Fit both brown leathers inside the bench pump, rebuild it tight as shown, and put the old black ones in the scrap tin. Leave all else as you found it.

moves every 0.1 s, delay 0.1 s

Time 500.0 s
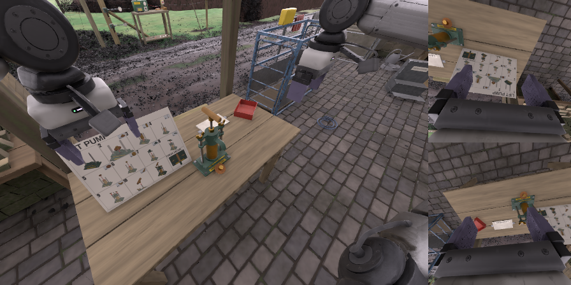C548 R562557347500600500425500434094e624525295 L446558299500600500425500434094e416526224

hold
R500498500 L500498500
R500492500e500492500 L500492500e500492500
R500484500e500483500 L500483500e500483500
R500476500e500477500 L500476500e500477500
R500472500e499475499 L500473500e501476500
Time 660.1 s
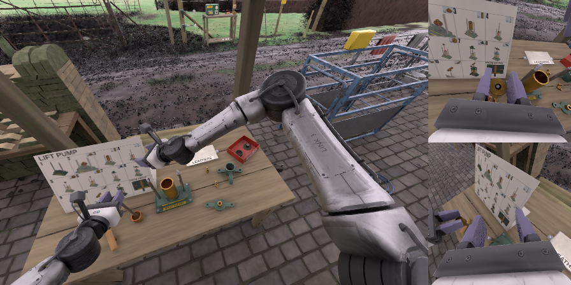C548 R432614334415546524527500596057e542553335 L410633305489538592599500512030e384585193

hold
L500517500
L500535500
L501549499
L501552499
L500555499
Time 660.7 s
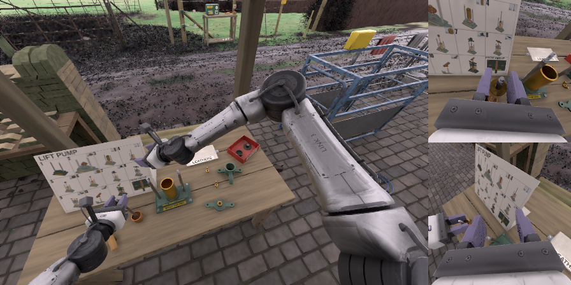C548 R432614334415546524527500596057e542553335 L410645305489538592599500512030e386595193

L500555500
L500553500
L501549499
L500536499
L500521499
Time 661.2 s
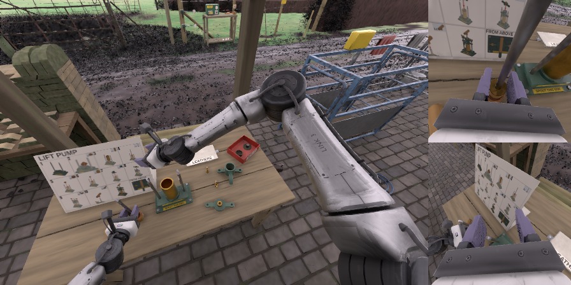C548 R432614334415546524527500596057e542553334 L410673305489537592599500512030e394617193

L499508500
hold
L500500500
hold
R500500500500500500473 L500500500500500500513
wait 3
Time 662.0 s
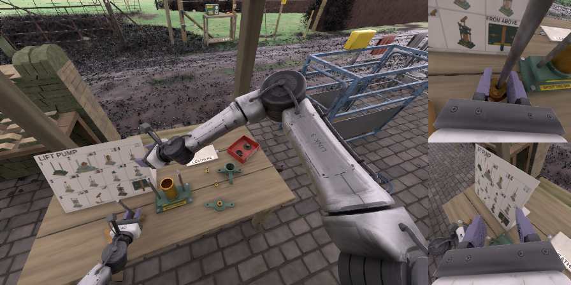C548 R432614334415546524527500596057e542553334 L410678305489537592599500512030e397622193

hold
hold
hold
hold
R499500498500501499500 L501499497
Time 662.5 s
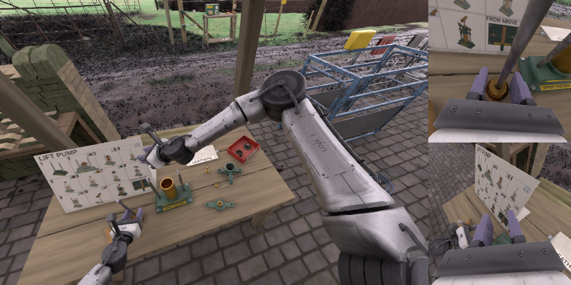C548 R432614334415546524527500596030e542553334 L410678305489537592599500512043e397622193

R493502491498505493500 L503495480
R486505483495511487500e460470480 L504489461
R480506476493516483500e446463468 L501484451
R479508473491518481500e440464459 L499481452
R480507474490519480500e445476460 L498479456
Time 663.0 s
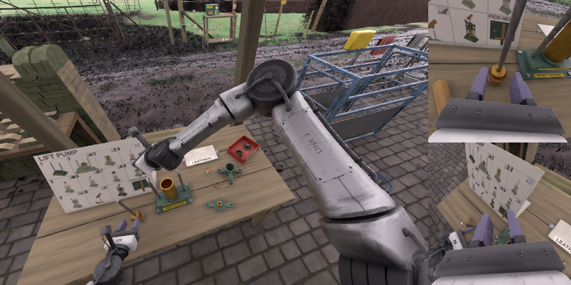C548 R427616328427560531540501592030e528543327 L411674292489538592599500512043e392618182

R480509472488520480500e454500472 L496477459
R479512468486520480500e460523483 L495478463
R478515465483521480500e460532483 L495484473
R478518465480522481500 L497491485
R481522468480521483500 L499496495
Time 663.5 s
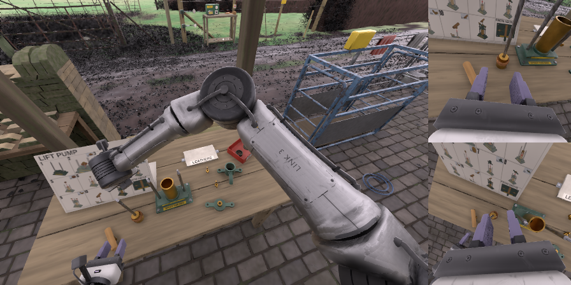C548 R416621313465588534570500572030e504545313 L409664272489538592599500512043e387609162

R486524475482518486500 L500498499
R493520485487513491500
R497512494493508496500
R500506499
R500502501499501500500
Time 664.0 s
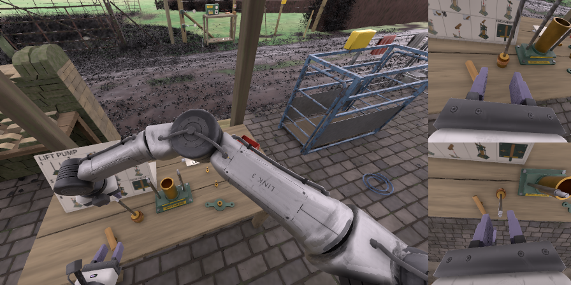C548 R409630302492599514587500550030e491560305 L409662271489537592599500512043e386608161

R500500501
hold
R500503500
R500513501
R500523501
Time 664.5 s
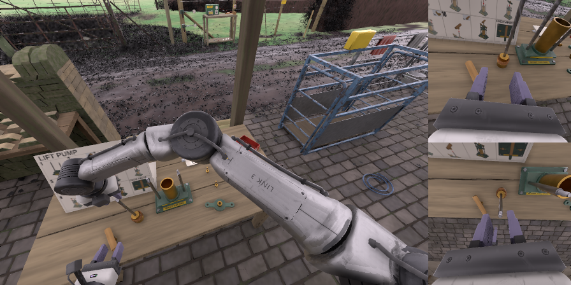C548 R409631302492599513587500549030e490561305 L409662271489537592599500512043e386608160

R500529501e495515497
R500528500
R500522500
R500515500
hold
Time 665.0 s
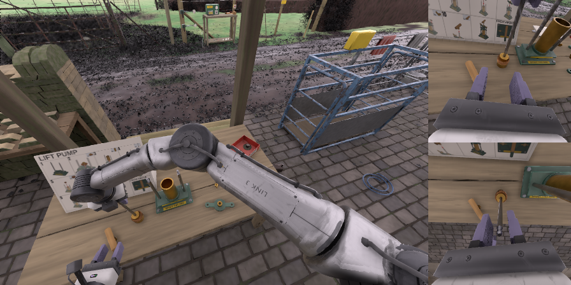C548 R409644302492599513587500549030e489569304 L409663271489537592599500512043e386608161

R500502500
hold
hold
R500500500500500500470
hold
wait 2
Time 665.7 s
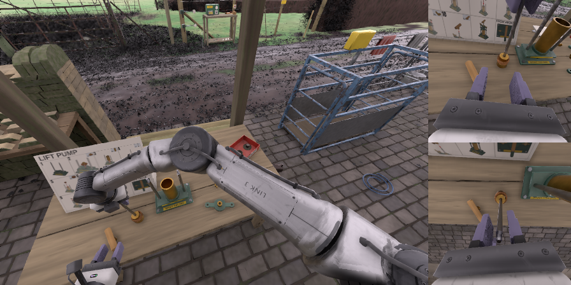C548 R409646303492599513587500549025e489570304 L409663271489537592599500512043e386608160

hold
hold
R500497500
R500487500
R501474500500499500500
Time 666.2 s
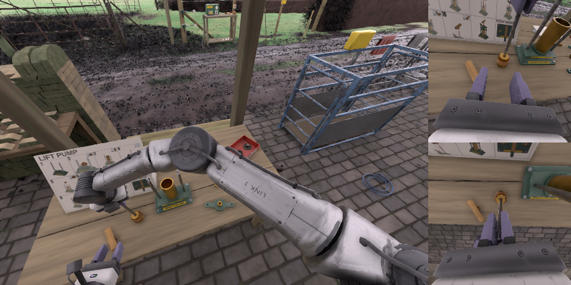C548 R409646302493599513587500549010e488570304 L409663271489537592599500512043e386608161

R505460500500495500500
R513454499500491500500e517465513
R527454497501488500500e527458519
R538457495500487500500e536457523
R546460496500487500500e542461525
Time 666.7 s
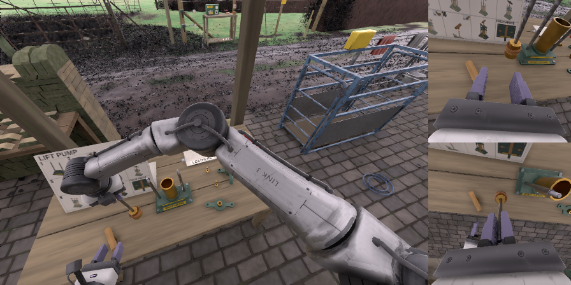C548 R415627302491599512581500558010e496556309 L409662271489537592599500512043e386608160

R547462501500486500500e545466524
R544462511500486500500e547473523
R537461524500486500500e547479521
R528463537500487500500e543487518
R520468545500487500500e536495515
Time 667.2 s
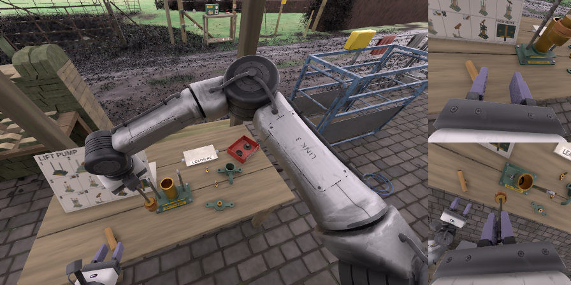C548 R438608305489599510564500577010e519540321 L409663271489538592599500512043e386608161

R514479548500488501500e528503514
R510492543500489501500e520508512
R506506527500492500500e510510508
R503512512500495500500e503509505
R500511503500497500500e501506503
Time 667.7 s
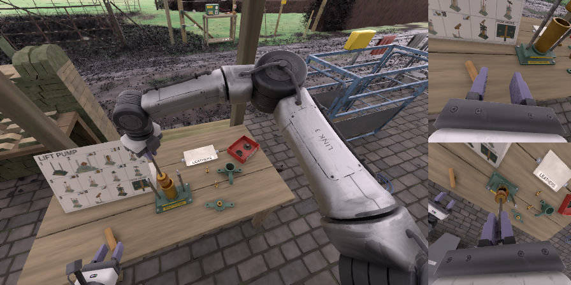C548 R445600325487599507548500588010e531541327 L409662271489537592599500512043e386608160

R500506501e500505502
Re500501500
hold
R500498500 L500500500
R500499500
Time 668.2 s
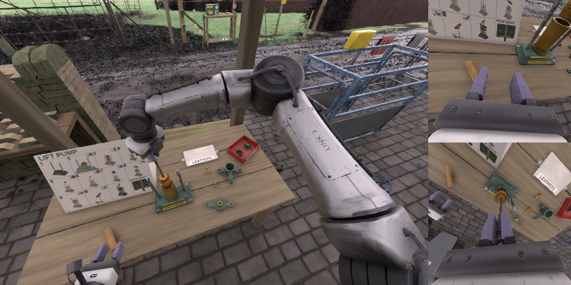C548 R445604326487599507545500589010e532543328 L409663271489537592599500512043e386608161

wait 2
R500500500
R500503500
R500512501
R500523501
R500532500e496514503
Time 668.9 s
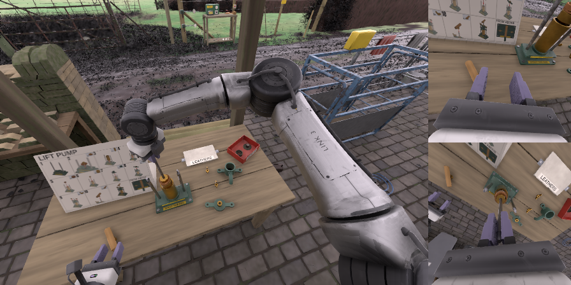C548 R445607326487599507545500589010e531544329 L409663271489537592599500512043e386608160

R500536499e495516503
R500536500e494517503
R501534500e493516502
R500526500e495513501
R500517500e497510501
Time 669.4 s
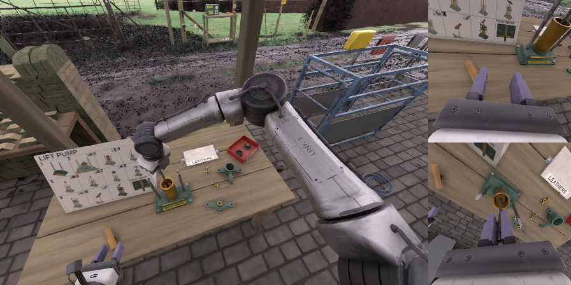C548 R445627326487599507545500589010e528555331 L409663271489537592599500512043e386608161

R500506500e498503500
hold
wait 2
R500500500500500500540
R500500501500500500540
R500500501500500500540
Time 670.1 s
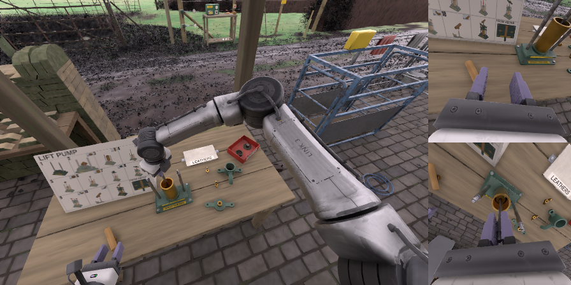C548 R445629326487599507545500589010e528555331 L409663271489537592599500512043e386608160

R500500500500500500540
R500500500500500500540
R500500500500500500540
R500500500500500500539
hold
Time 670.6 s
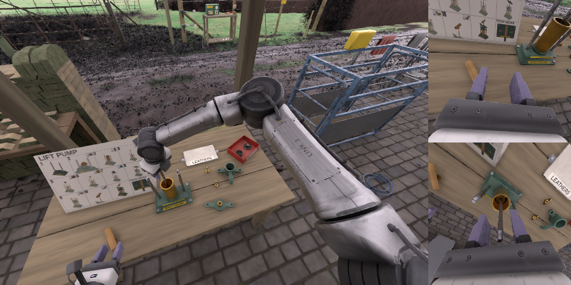C548 R445629326487599507545500589045e528556331 L409663271489537592599500512043e386608160

hold
hold
hold
hold
R500498500
R500488500
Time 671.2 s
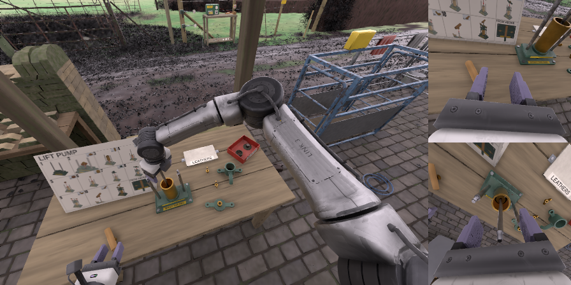C548 R445629326487599507545500589070e528556331 L409663271489537592599500512043e386608160

R500475500
R500465500
R503463501500501500500e510480498
R518474505501507503500e523480502
R534490509503513506500e538484507
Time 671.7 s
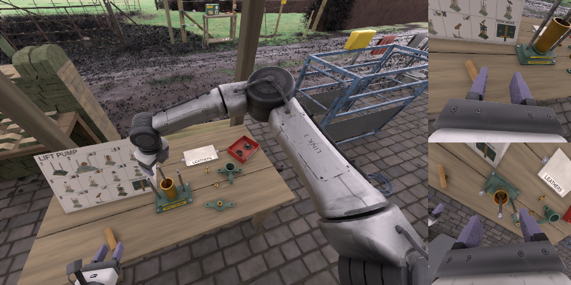C548 R448614327485599508549500587070e534547330 L408662271489537592599500512043e386608160

R546511512505517507500
R550525512506518507500
R550533512506518507500
R549535512506518507500e546524511
R549537513507519506500e544532510
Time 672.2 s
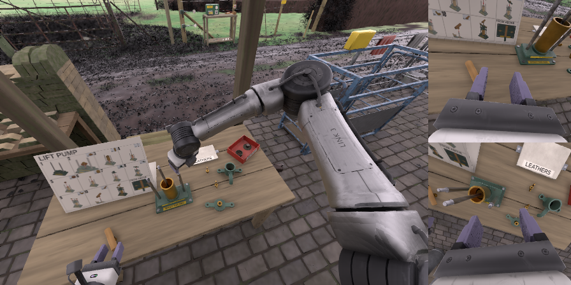C548 R473626333477594524573500568070e557551336 L409663271489537592599500512043e386608160

R548538513507519505500e543537508
R547538513508519505500e538537504
R547539514509519505500e536534501
R546539515509519504500e535539498
R546539516509518503500e534538496 Le499498501
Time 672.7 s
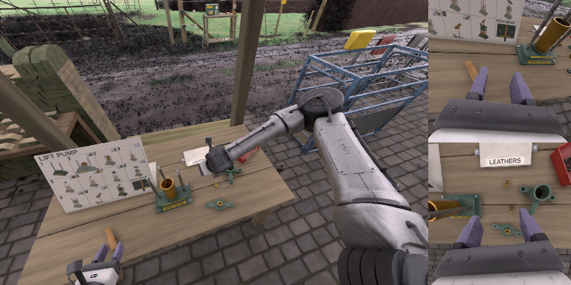C548 R495644339480588543591500542070e574566338 L409663271489537592599500512043e386608160

R546540517509518503500e528533494
R543539519509518503500e519525494
R538540521509518502500e509523496
R530536522508516501500e506524496
R518527518506511500500e503522497
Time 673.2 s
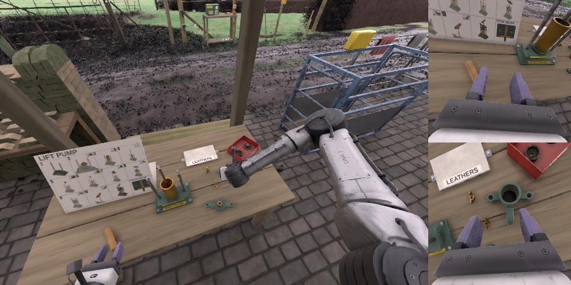C548 R517664349493579561599500511070e587581335 L409663271489537592599500512043e386607161

R509516512504507500500e500515498
R502507506
hold
hold
hold
R500509509
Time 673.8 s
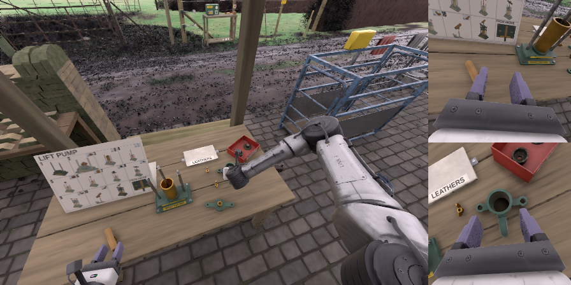C548 R521671354499576565600500502070e587588334 L409663271489537592599500512043e386608161

R500519518
R500525524
R500524524
R500520519
R500514514
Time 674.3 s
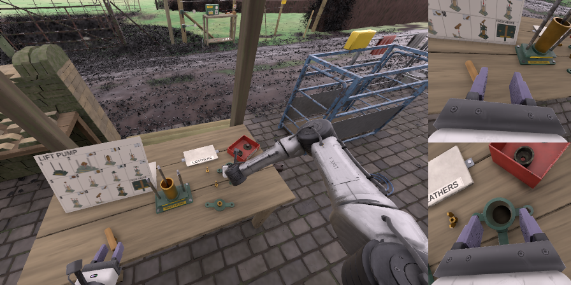C548 R521680362499576565600500502070e584592335 L409663271489537592599500512043e386608161

R499507507
hold
R500500500
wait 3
R500500500500500500460
R500500500500500500460
R500500500500500500460
hold
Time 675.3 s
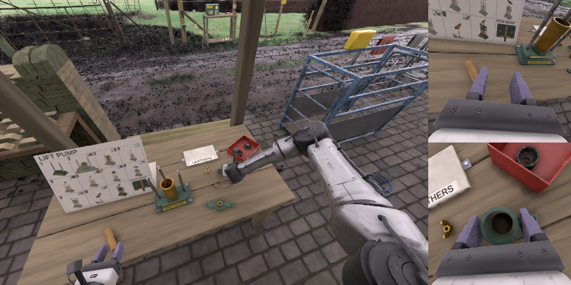C548 R521683366499576565600500502070e582594335 L409663271489537592599500512043e386608161

hold
R500500500500500500460
R500500500500500500490
R500500500500500500490
R500494500500500500490
R500484500
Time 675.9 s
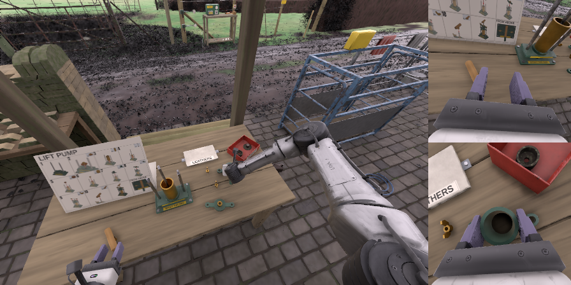C548 R521683366499576564600500502060e582594335 L409663271489537592599500512043e386608161

R495470497500499500500
R488457490500498500500e507479502
R478451481500496500500e501478503
R469450472500496500500e493482504
R463453466500495500500e482485505
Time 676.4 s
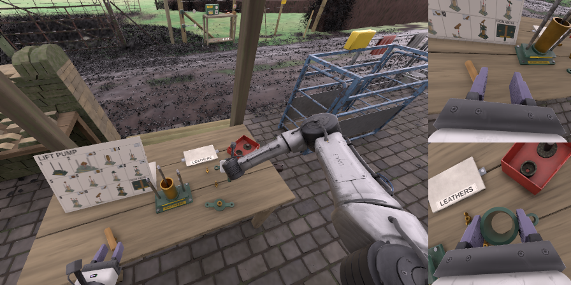C548 R515665360496576564600500506060e585586335 L409662271489537592599500512043e386608161

R459455464500495500500e473483507
R458456464500495501500
R458458462500495501500
R458459461500495500500
R457460461500495500500
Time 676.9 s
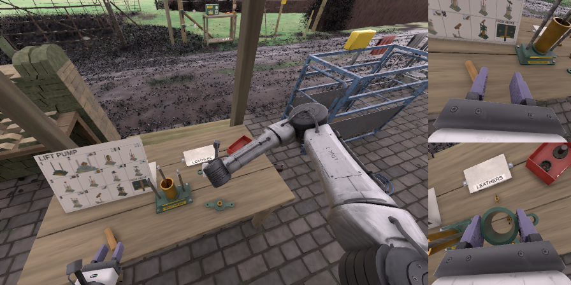C548 R495644341490576564599500515060e572579338 L409663271489537592599500512043e386608161

R456460461500495500500e452481500
R456461461500495500500e449479497
R456461463500495500500e450480494
R455461464499495500500e450480490
R454461468499495500500e452479487
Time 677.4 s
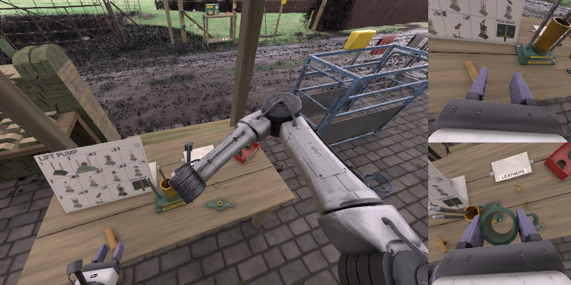C548 R472624322485576563597500523060e547570338 L409663271489538592599500512043e386608161

R453461473500495500500e454479484
R459466482500496501500e464482485
R469476494500497501500e479486490
R481487504500498500500
R491493508500498500500
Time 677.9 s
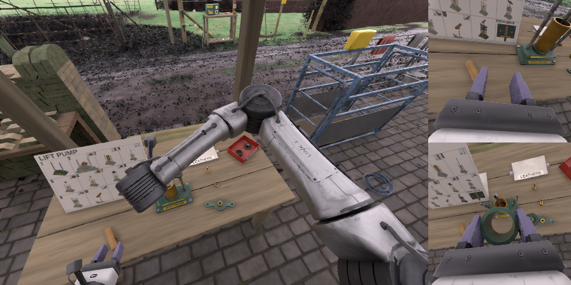C548 R452608312481576562595500530060e527560331 L409662271489537592599500512043e386607161

R496497506
hold
hold
hold
hold
R495499514
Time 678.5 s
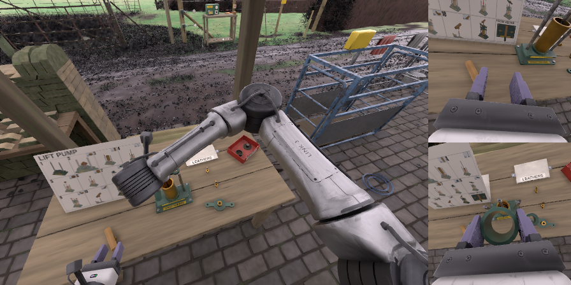C548 R450607314480576561595500531060e527559331 L409662271489537592599500512043e386607161

R491499527
R490499532
R491499527
R494499518500501500500
R496501510
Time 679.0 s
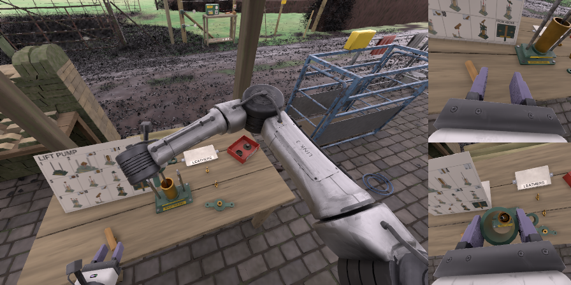C548 R446608326480576561595500531060e529561332 L409663271489537592599500512043e386608161

R498511504
R499523501
R500534499
R500538499
R501540500
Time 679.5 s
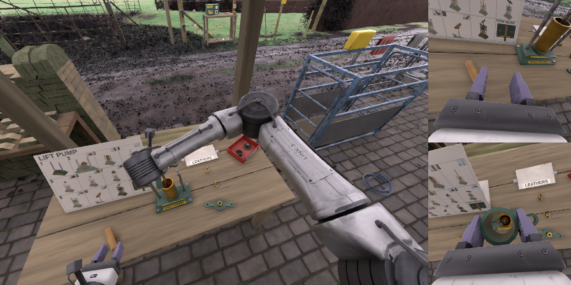C548 R445619328480576562595500530060e528566332 L409663271489538592599500512043e386607161

R500536500
R500526500
R500515499e497505499
R500506500
R500503500
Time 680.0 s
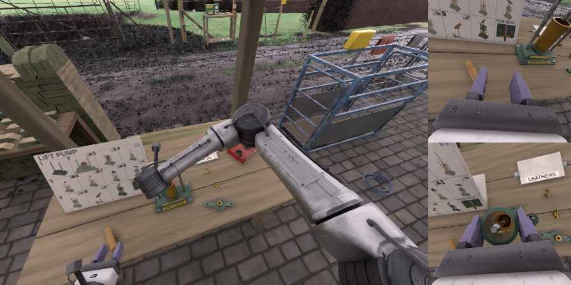C548 R446634328480576561595500531060e526575332 L409663271489537592599500512043e386608161

hold
hold
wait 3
R500497501
hold
hold
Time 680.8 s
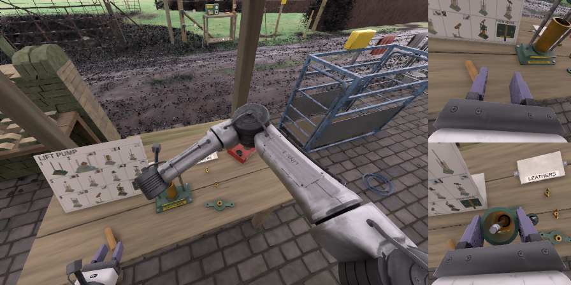C548 R446634328480576562595500531060e526575332 L409662271489537592599500512043e386607161

hold
R500513500
R500526500
R500527500
R500516499
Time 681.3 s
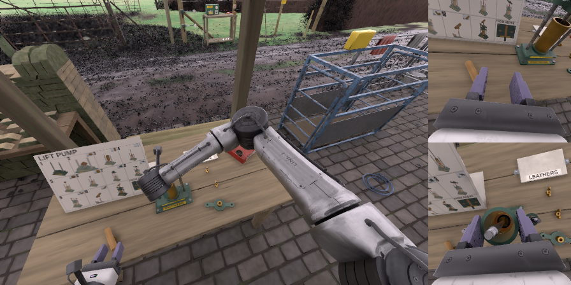C548 R446639328480576561595500530060e525578332 L409662271489537592599500512043e386607161

R500507500
hold
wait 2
R500499500500500500511
hold
hold
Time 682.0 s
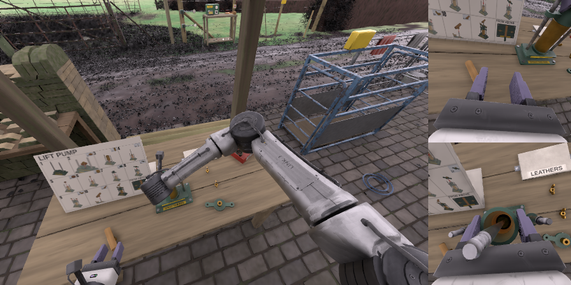C548 R446644328480576562595500530060e525581331 L409662271489537592599500512043e386607161

hold
hold
R500501500
R501498496
R504493488
R506488480
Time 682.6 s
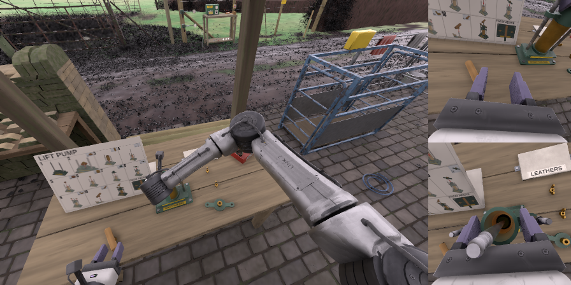C548 R446644328480576562595500530071e525581331 L409663271489537592599500512043e386608161

R508486475
R515484471501499500500
R526482467504498501500
R541486470507497502500
R555495480508497503500e523494509
